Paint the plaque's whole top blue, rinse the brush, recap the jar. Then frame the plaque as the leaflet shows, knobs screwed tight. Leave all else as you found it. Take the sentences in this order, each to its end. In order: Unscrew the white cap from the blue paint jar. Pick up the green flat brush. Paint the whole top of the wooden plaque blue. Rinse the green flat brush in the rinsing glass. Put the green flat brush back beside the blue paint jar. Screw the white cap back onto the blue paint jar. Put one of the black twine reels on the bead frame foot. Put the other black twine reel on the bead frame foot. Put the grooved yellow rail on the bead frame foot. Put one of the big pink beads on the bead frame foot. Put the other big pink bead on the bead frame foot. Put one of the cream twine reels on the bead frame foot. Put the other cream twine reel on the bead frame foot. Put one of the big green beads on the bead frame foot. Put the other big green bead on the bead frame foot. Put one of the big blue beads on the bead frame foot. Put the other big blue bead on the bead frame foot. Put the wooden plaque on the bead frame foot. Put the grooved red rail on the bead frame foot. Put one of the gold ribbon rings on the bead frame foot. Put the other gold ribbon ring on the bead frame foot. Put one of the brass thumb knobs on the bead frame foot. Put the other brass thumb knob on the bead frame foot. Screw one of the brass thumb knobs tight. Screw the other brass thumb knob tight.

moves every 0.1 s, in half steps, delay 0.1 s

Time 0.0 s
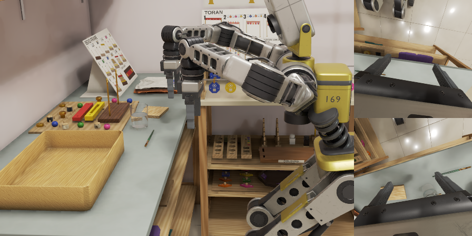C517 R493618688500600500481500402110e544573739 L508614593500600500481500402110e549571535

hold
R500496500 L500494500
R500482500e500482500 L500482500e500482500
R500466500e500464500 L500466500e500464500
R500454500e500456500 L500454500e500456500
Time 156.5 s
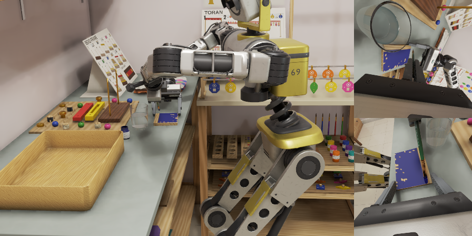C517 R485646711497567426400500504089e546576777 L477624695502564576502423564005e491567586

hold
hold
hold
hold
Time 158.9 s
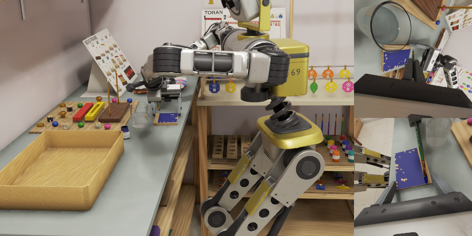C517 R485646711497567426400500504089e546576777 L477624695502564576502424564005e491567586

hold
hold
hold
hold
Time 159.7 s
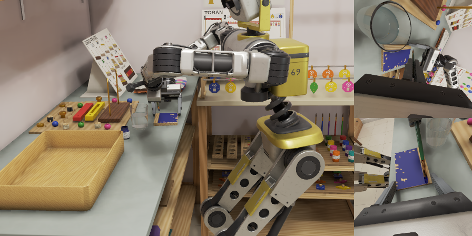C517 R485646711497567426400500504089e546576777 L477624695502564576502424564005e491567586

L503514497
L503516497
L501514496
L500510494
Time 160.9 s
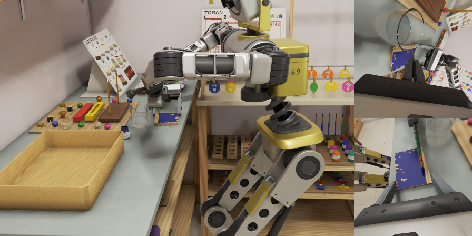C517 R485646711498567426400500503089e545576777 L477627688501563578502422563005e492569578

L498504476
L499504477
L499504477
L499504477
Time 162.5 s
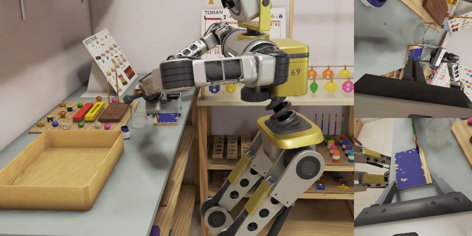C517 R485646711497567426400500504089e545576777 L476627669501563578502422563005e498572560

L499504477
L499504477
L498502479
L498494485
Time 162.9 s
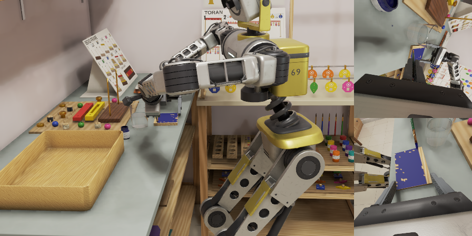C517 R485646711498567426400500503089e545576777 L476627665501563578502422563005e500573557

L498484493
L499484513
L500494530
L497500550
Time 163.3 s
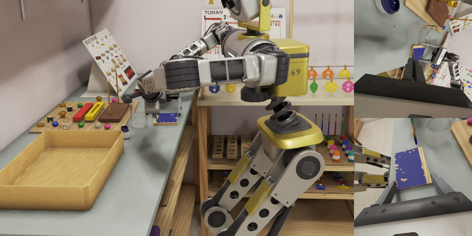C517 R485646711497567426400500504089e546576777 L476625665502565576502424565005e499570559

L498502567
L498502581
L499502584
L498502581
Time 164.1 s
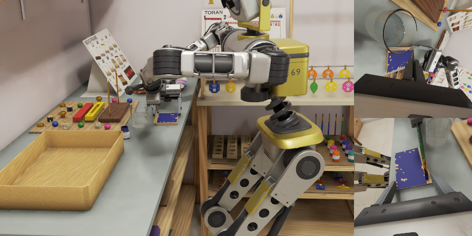C517 R485646711497567426400500504089e546576777 L475627694501564577502423564005e491569585

L500508494
L500506486
L499506477
L499504475
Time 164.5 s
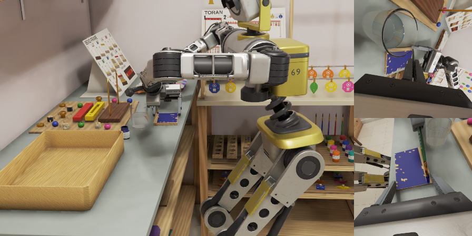C517 R485646711497567426400500504089e546576777 L475627693501563578502422563005e491570583

L499504475
L499504475
L499504475
L501504476
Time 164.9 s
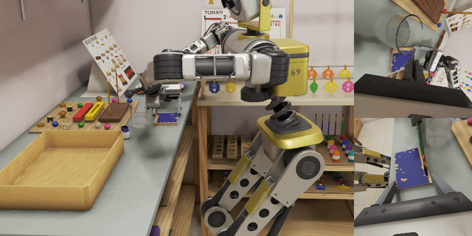C517 R485646711497567426400500504089e546576777 L475627688501563578502422563005e492570578

L499504475
L499504475
L499504475
L501506476
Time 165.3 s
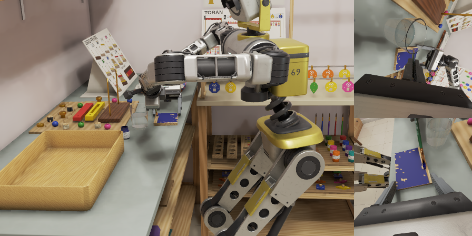C517 R485646711497567426400500504089e546576777 L475627683501563578502422563005e493571574

L499504477
L499504475
L499504475
L501506476
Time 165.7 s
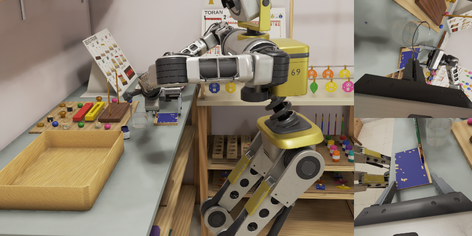C517 R485646711497567426400500504089e546576777 L475627678501563578502422563005e495571570

L499506477
L498504476
L499504475
L499504475
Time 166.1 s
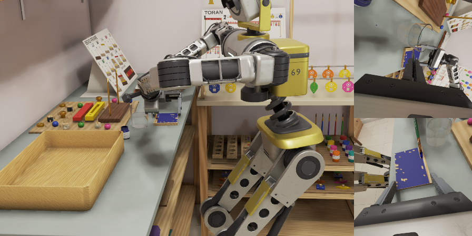C517 R485646711497567426400500504089e546576777 L475627674501563578502422563005e496572565

L499504475
L499504477
L499504477
L501504476
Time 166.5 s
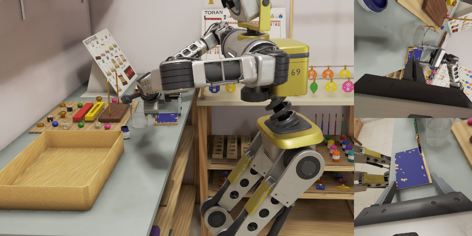C517 R485646711497567426400500504089e545576777 L475627669501563578502422563005e498573561

L499504475
L498504476
L499502477
L499494483
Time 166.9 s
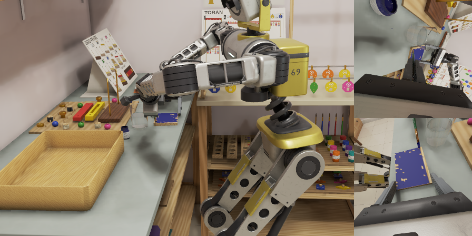C517 R485646711497567426400500504089e546576777 L474627665501563578502422563005e500573557

L498486490
L500484497
hold
hold
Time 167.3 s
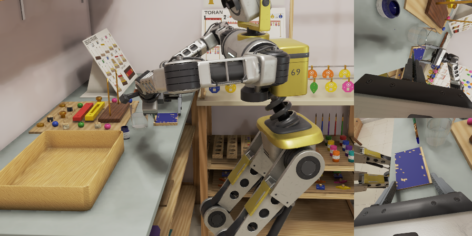C517 R485646711497567426400500504089e546576777 L474625663501565576502424565005e500571556

hold
hold
hold
hold
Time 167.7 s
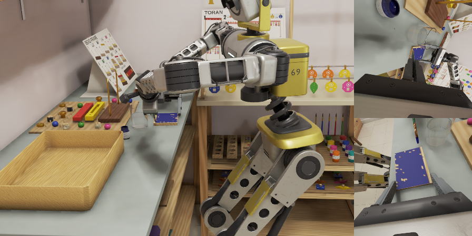C517 R485646711497567426400500504089e546576777 L474625663501564576502424564005e500571556

L498500514
L498502531
L499502551
L498502567
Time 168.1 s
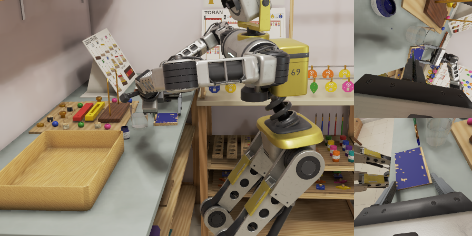C517 R485646711497567426400500504089e546576777 L474625668502564576502424564005e497571562

L500502579
L499500584
L498500581
L498502572
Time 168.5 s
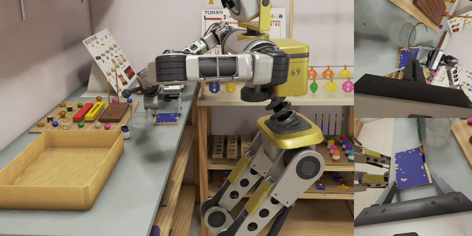C517 R485646711497567426400500504089e546576777 L474626685502565576502424565005e492569579

L497508550
L499514524
L500510506
L500508494
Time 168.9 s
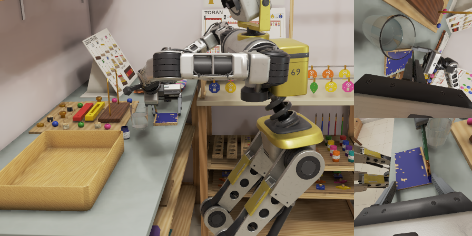C517 R485646711497567426400500504089e546576777 L474627694501564577502423564005e491571585

L500506486
L499506477
L499504475
L499504475
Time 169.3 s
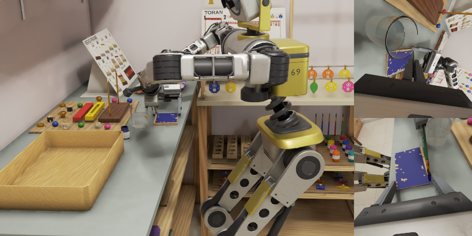C517 R485646711497567426400500504089e546576777 L474627692501563578502422563005e492571582

L499504475
L499504475
L501504476
L501504476
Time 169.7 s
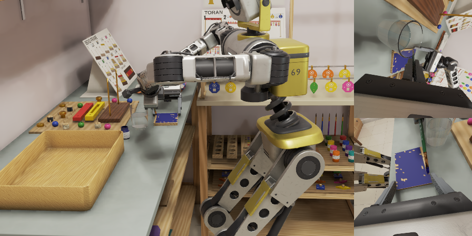C517 R485646711497567426400500504089e546576777 L474627687501563578502422563005e492571578

L499506475
L499506475
L499506475
L501504476
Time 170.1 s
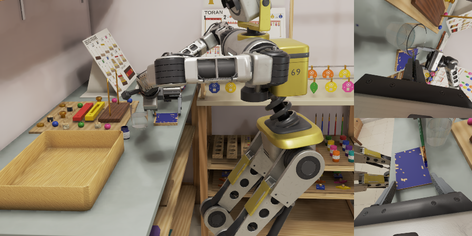C517 R485646711498567426400500504089e546576777 L473627682501563578502422563005e493572573

L501504476
L499504475
L499504475
L499506475
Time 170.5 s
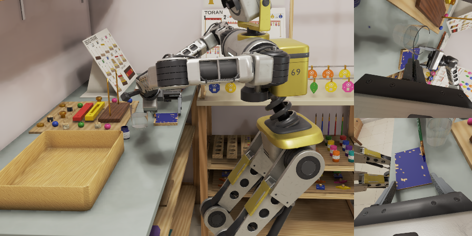C517 R485646711497567426400500504089e545576777 L473627678501563578502422563005e495572569

L498506476
L498504476
L501504476
L501504476
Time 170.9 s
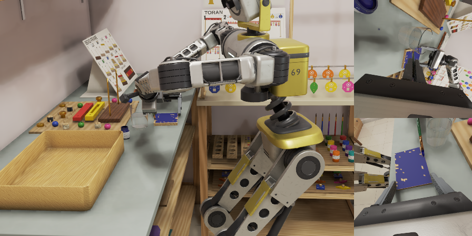C517 R485646711498567426400500504089e546576777 L473627673501563578502422563005e496573564

L499504475
L499504475
L501506476
L501506476
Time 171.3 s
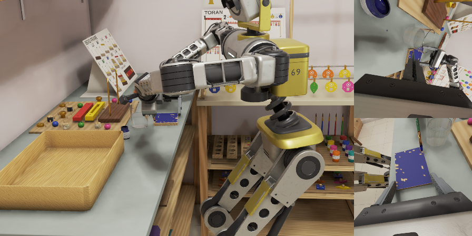C517 R485646711497567426400500504089e546576777 L473627668501563578502422563005e498574560

L499506475
L499502477
L499494483
L500486492
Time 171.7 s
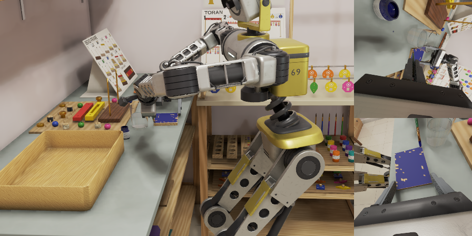C517 R485646711497567426400500504089e546577777 L473627664501563578502422563005e500574557

L500484497
hold
hold
hold
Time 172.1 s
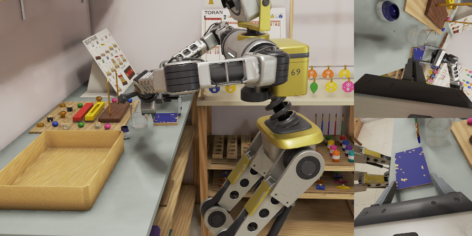C517 R485646711497567426400500504089e546576777 L473625663501565576502424565005e500572557

hold
hold
hold
hold
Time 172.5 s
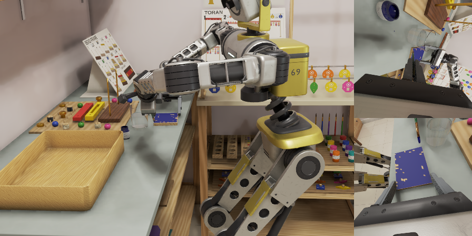C517 R485646711497567426400500504089e546576777 L473625663501564576502424564005e500572557

hold
hold
hold
hold
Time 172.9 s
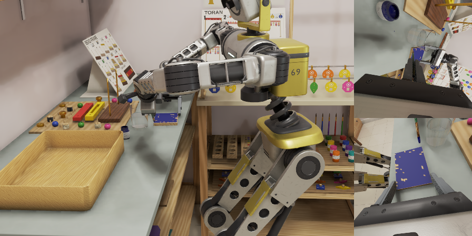C517 R485646711497567426400500504089e546576777 L473625663501564576502424564005e500572557

hold
hold
hold
hold
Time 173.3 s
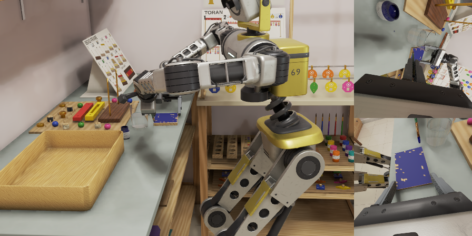C517 R485646711497567426400500504089e546576777 L473625663501564576502423564005e500572557

hold
hold
hold
hold
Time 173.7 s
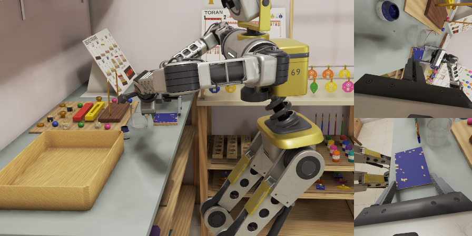C517 R485646711497567426400500504089e546576777 L473625663501564576502423564005e500572557

hold
hold
hold
hold
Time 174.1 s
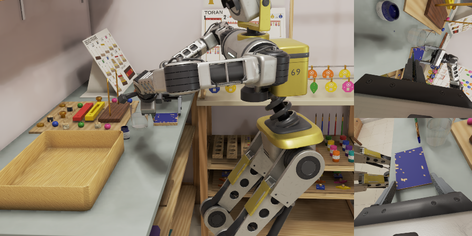C517 R485646711497567426400500504089e546576777 L473625663501564576502424564005e500572557

hold
hold
hold
hold
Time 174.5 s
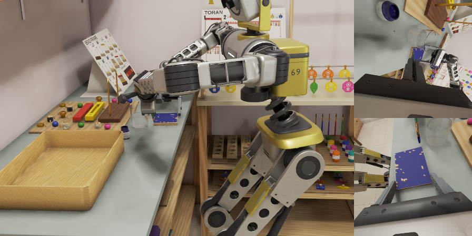C517 R485646711497567426400500504089e546576777 L473625663501564576502424564005e500572557

hold
hold
hold
hold
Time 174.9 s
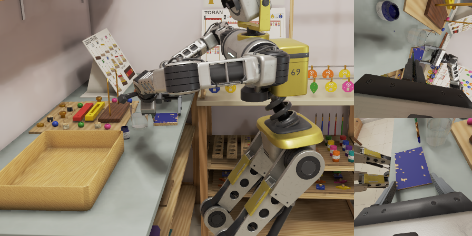C517 R485646711497567426400500504089e546576777 L473625663501564576502424564005e500572557

hold
hold
hold
hold
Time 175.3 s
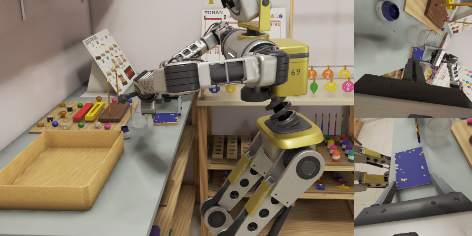C517 R485646711497567426400500504089e546576777 L473625663501564576502423564005e500572557

hold
hold
hold
hold
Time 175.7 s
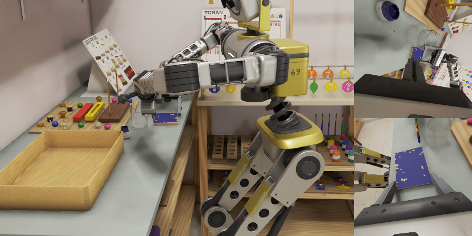C517 R485646711497567426400500504089e546576777 L473625663501564576502424564005e500572557

hold
hold
hold
hold
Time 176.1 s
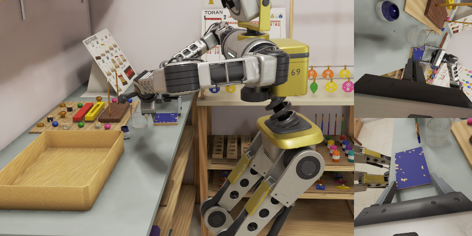C517 R485646711497567426400500504089e546576777 L473625663501564576502424564005e500572557

hold
hold
hold
hold
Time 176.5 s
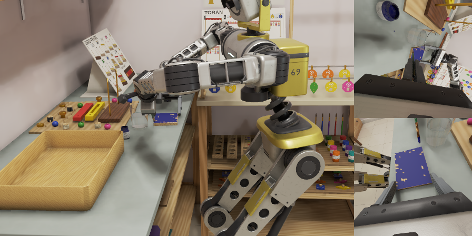C517 R485646711497567426400500504089e546576777 L473625663501564576502423564005e500572557

hold
hold
hold
hold
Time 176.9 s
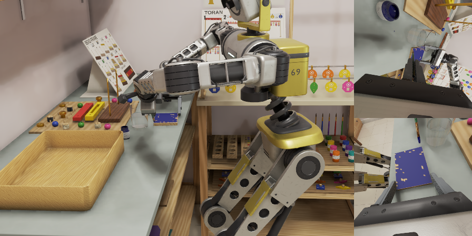C517 R485646711497567426400500504089e546576777 L473625663501564576502423564005e500572557

hold
hold
hold
hold
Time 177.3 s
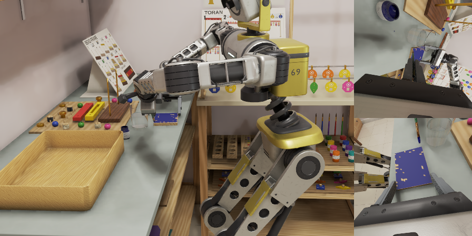C517 R485646711497567426400500504089e546576777 L473625663501564576502423564005e500572557

hold
hold
hold
hold
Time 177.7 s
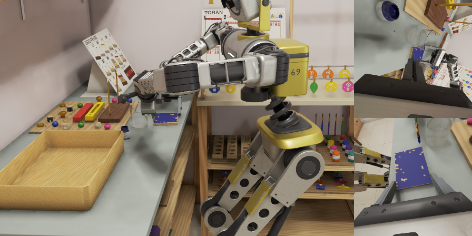C517 R485646711497567426400500504089e546576777 L473625663501564576502424564005e500572557

hold
hold
hold
hold
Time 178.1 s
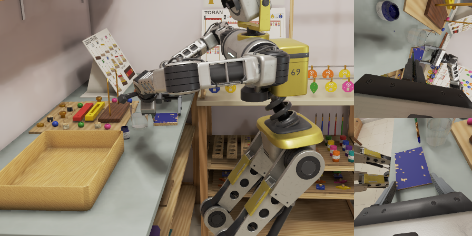C517 R485646711497567426400500504089e546576777 L473625663501564576502423564005e500572557

hold
hold
hold
hold
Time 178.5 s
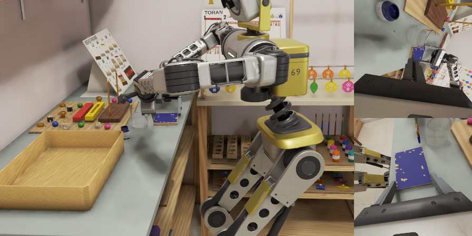C517 R485646711497567426400500504089e546576777 L473625663501564576502423564005e500572557

hold
hold
hold
hold
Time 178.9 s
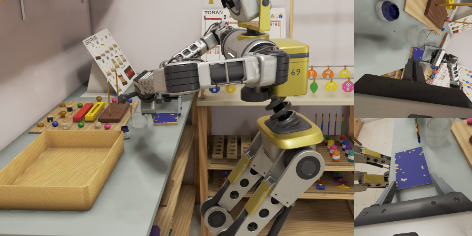C517 R485646711497567426400500504089e546576777 L473625663501564576502423564005e500572557

hold
hold
hold
hold
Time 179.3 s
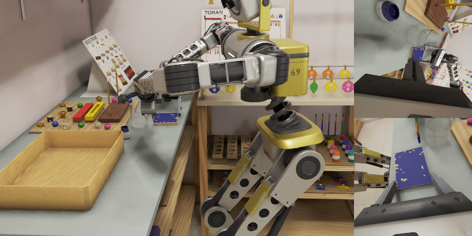C517 R485646711497567426400500504089e546576777 L473625663501564576502423564005e500572557

hold
hold
hold
hold
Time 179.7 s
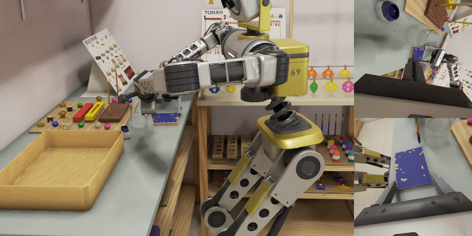C517 R485646711497567426400500504089e546576777 L473625663501564576502423564005e500572557

hold
hold
hold
hold
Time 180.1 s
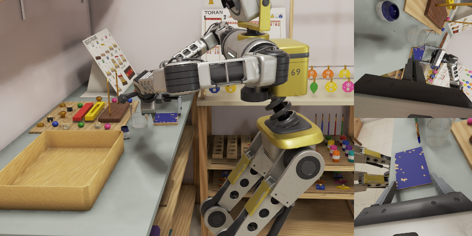C517 R485646711497567426400500504089e546576777 L473625663501564576502423564005e500572557

hold
hold
hold
hold
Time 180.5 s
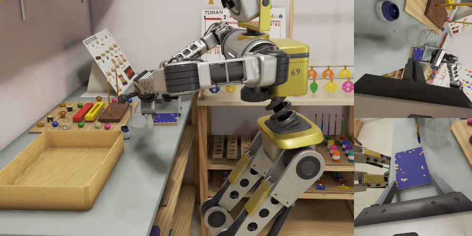C517 R485646711497567426400500504089e546576777 L473625663501564576502424564005e500572557

hold
hold
hold
hold
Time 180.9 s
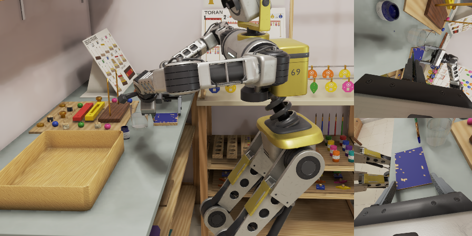C517 R485646711497567426400500504089e546576777 L473625663501564576502424564005e500572557

hold
hold
hold
hold
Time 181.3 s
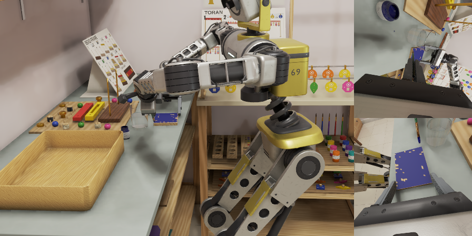C517 R485646711497567426400500504089e546576777 L473625663501564576502423564005e500572557

hold
hold
hold
hold
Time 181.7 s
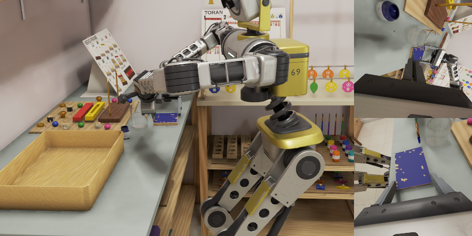C517 R485646711497567426400500504089e546576777 L473625663501564576502424564005e500572557

hold
hold
hold
hold
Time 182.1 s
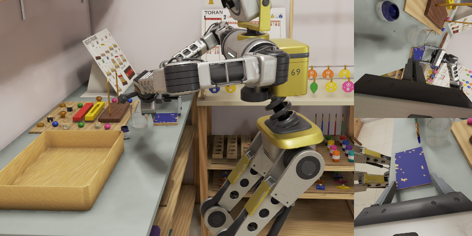C517 R485646711497567426400500504089e546576777 L473625663501564576502423564005e500572557

hold
hold
hold
hold
